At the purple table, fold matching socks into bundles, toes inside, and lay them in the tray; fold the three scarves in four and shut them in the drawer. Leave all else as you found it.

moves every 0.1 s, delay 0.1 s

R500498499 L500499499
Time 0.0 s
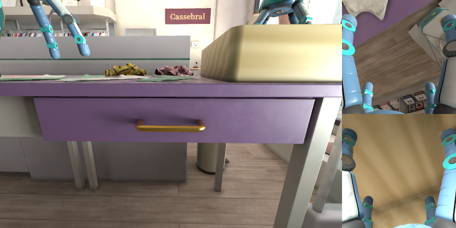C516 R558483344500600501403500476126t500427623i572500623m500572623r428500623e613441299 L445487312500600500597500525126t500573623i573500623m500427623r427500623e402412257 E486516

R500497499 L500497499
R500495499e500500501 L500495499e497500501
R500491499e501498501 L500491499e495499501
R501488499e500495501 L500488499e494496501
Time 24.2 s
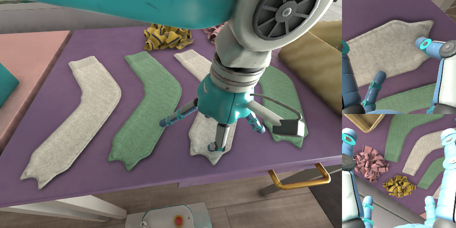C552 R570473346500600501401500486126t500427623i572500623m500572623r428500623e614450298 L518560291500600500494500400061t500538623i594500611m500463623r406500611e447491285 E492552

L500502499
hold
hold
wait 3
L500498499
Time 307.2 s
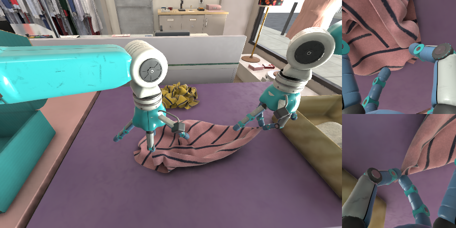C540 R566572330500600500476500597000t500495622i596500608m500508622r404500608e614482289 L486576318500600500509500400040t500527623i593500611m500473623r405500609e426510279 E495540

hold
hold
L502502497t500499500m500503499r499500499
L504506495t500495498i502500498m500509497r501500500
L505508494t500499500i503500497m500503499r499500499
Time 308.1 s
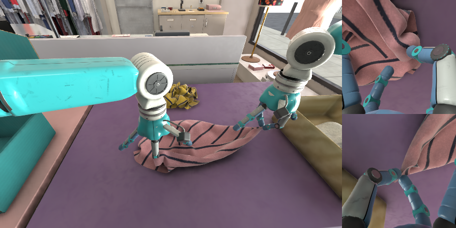C540 R566572330500600500476500597000t500495622i596500608m500508622r404500608e614482289 L489581315500600500510500400030t500523622i592500612m500480621r407500612e428513277 E495540

L500508499t500502501e503500500
L500508499i502500498r498500498
L500507500t500501501r495500496
L500507499
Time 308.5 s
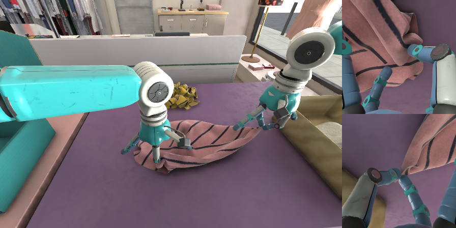C540 R566573330500600500476500597000t500495622i596500608m500508622r404500608e614482289 L489585315500600500509500400035t500525623i591500613m500476623r409500613e430513277 E495540

L500507499
L500504499
hold
hold
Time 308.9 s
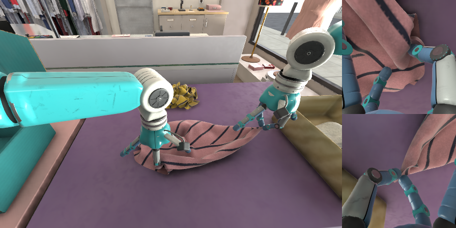C540 R566573330500600500476500597000t500495622i596500608m500508622r404500608e614482289 L489588315500600500509500400036t500525623i590500614m500476623r404500609e431514276 E495540

Lt500494500m500506501
Lt500490501m500507501
Lt500488500m500507500
Lt500486497m500509498
Lt500484494m500510497
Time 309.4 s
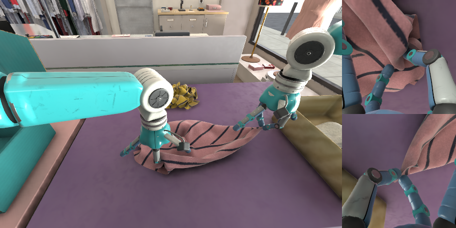C540 R566573330500600500476500597000t500495622i596500608m500508622r404500608e614482289 L489588315500600500509500400019t500514624i590500614m500482623r404500609e431514276 E495540

Lt500486494m500510497
Lm500510497
Lm500509496
Lm500510496
Lm500511495
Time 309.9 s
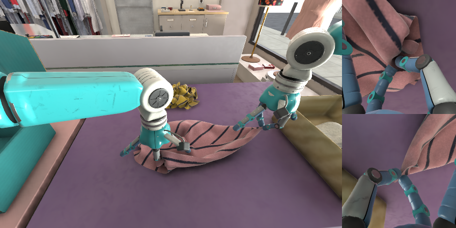C540 R566573330500600500476500597000t500495622i596500608m500508622r404500608e614482289 L489588315500600500509500400000t500503620i590500614m500490622r404500609e431514276 E495540

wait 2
L500495499m500511494
L500492498
L500491498
L501491498
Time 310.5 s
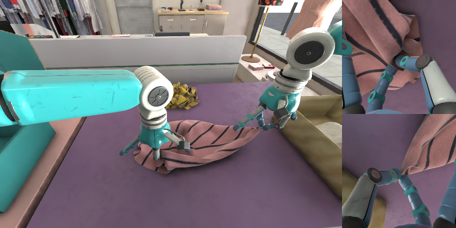C540 R566573330500600500476500597000t500495622i596500608m500508622r404500608e614482289 L489587314500600500509500400000t500503620i590500614m500490622r404500609e430514276 E495540

L501490498
L500490498
L500488496
L501486494
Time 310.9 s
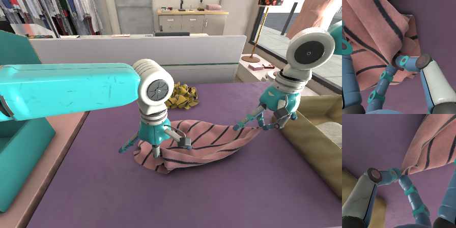C540 R566573330500600500476500597000t500495622i596500608m500508622r404500608e614482289 L489583314500600500509500400000t500503620i590500614m500490622r404500609e428513277 E495540

L501485493
L501486493
L501486493
L501485493
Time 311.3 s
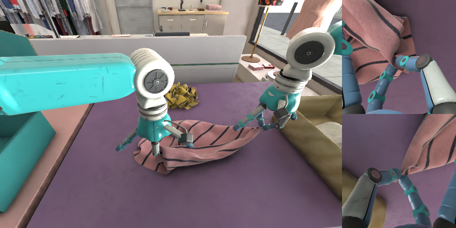C540 R566573330500600500476500597000t500495622i596500608m500508622r404500608e614482289 L489577311500600500509500400000t500503620i590500614m500490622r404500609e426512277 E495540

L501485493
L501485493
L501485493
L501486493
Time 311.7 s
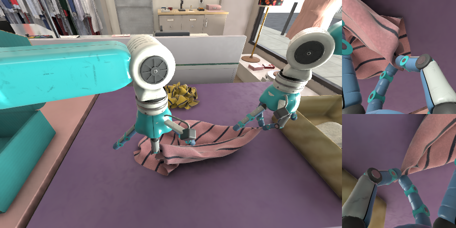C540 R566573330500600500476500597000t500495622i596500608m500508622r404500608e614482289 L490571309500600500509500400000t500503620i590500614m500490622r404500609e424511278 E495540

L500491496
L500496498
hold
hold
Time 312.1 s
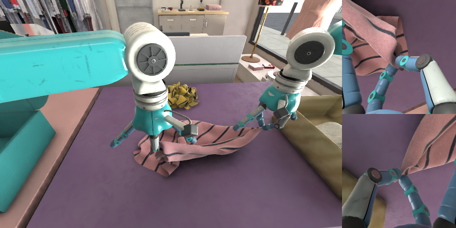C540 R566573330500600500476500597000t500495622i596500608m500508622r404500608e614482289 L490568307500600500509499400000t500503620i590500614m500490622r404500609e423511278 E495540

R500497499 L500497499
R499487497501501500500 L498489500501500500500
R498476496 L496479502502499500500e494490506
R497471495502501500500 L495475502502499501500
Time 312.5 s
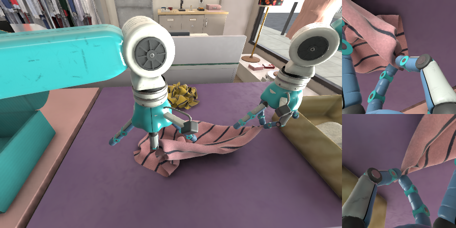C540 R566569329500600501477499597000t500495622i596500608m500508622r404500608e615481289 L489565307500600500510500400000t500503620i590500614m500490622r404500609e422510279 E495540

R497471495502502500500 L495475502502500501500
R497471495 L496474502
R497471495501501500500 L495474502502500500500
R497471495502501501500 L495475502
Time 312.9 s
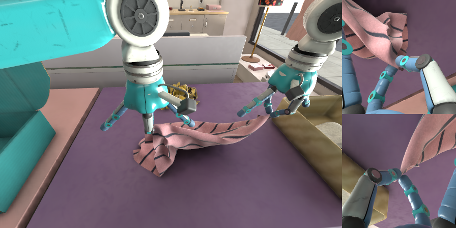C540 R565557328500600503479497598000t500495622i596500608m500509622r404500608e618474288 L487554309500600503510503401000t500503620i590500614m500490622r404500609e420505281 E495540

R497471495502502501500 L496475502502500500500
R497471495502502500500e505483497 L496474502
R497472495e503482498 L495474502502500500500e494481509
R497472495501501500500 L495475502e492475511
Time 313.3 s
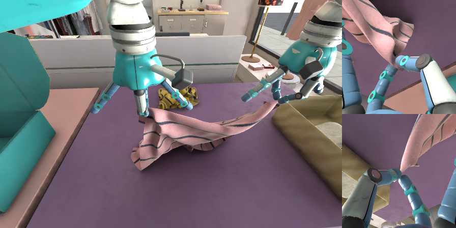C540 R563544326499600506481493598000t500495622i596500608m500509622r404500608e621467286 L485543310500600506510506401000t500503620i590500614m500490622r404500609e418501284 E495540

R497471495502501500500 L495475502502500501500e493473510
R497471497502501500500 L495474502502500501500e493472509
R496472498502501500500 L495473503502500500500e493478506
R494472501503501501500 L493473505503500500500e493483504
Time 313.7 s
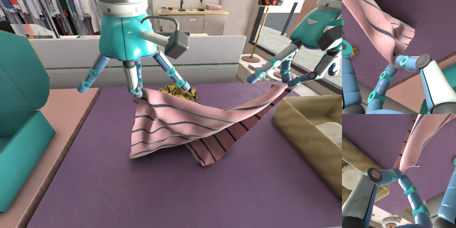C540 R562532325499600509483491598000t500495622i596500608m500509622r404500608e622460285 L483532312499600509510509401000t500503620i590500614m500490622r404500609e414489288 E495540

R494473502503501501500 L492473505503500500500e492478504
R494473503503501500500 L492473505503500500500e491474504
R494473503504501500500 L493472505504500501500e492476503
R494473503504501501500 L493472505504500501500e492475502
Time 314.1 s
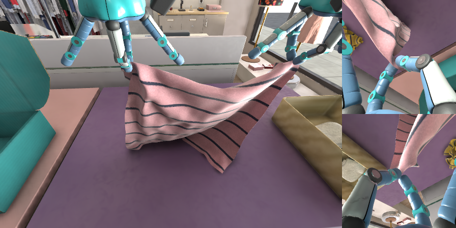C540 R559521326498599514484486598000t500495622i596500608m500509622r404500608e622455284 L479521314499599514510514401000t500503620i590500614m500490622r404500609e411479290 E495540

R494472503504501501500 L493473505504500500500e491473501
R494473503503501500500 L493473505503500500500e491476500
R493473503503501500500 L492473505503500501500
R493473503504501501500 L492472505504500501500
